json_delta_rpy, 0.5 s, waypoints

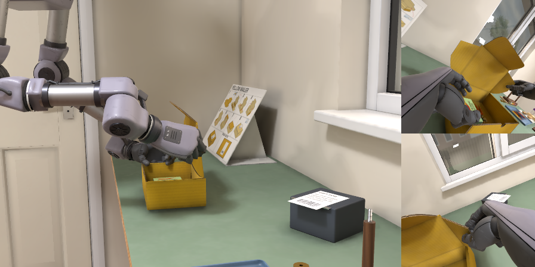R 409 -129 959, 23 79 -57, 96 -28 0, 0, tips 15 40 124, 21 53 124, 5 52 125, -11 40 61, -27 37 55. L 300 96 880, 22 -95 -24, -97 -18 -17, 44, tips 19 -17 124, 23 -76 125, 5 -76 125, -11 -40 66, -27 -37 60. Base. Camera 432 -1254 1180, 0 99 -16, 100 0 -1

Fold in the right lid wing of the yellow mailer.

{"right": {"position": {"x": -5.1, "y": 5.6, "z": -1.5}, "rotation": {"roll": 0.2, "pitch": 0.3, "yaw": -0.2}, "thumb": {"thumb_x": 3.3, "thumb_y": 23.0, "thumb_z": -10.3}, "index": {"index_x": -1.0, "index_y": -9.6, "index_z": -4.2}, "middle": {"middle_x": 0.0, "middle_y": -12.3, "middle_z": -6.1}, "ring": {"ring_x": 0.0, "ring_y": 1.0, "ring_z": -4.4}, "little": {"little_x": 0.0, "little_y": 0.5, "little_z": -2.2}}, "left": {"position": {"x": -4.7, "y": -1.1, "z": -12.1}, "rotation": {"roll": 0.5, "pitch": 0.1, "yaw": 0.2}, "grip": 0.51, "thumb": {"thumb_x": -18.0, "thumb_y": 5.4, "thumb_z": -1.8}, "index": {"index_x": -0.1, "index_y": -0.2, "index_z": 0.0}, "middle": {"middle_x": 0.0, "middle_y": 0.7, "middle_z": 0.1}, "ring": {"ring_x": 0.0, "ring_y": 0.8, "ring_z": 0.0}, "little": {"little_x": 0.0, "little_y": -0.5, "little_z": -0.2}}, "base": {"forward": -0.1, "left": -0.1, "turn_left": 0.0}}
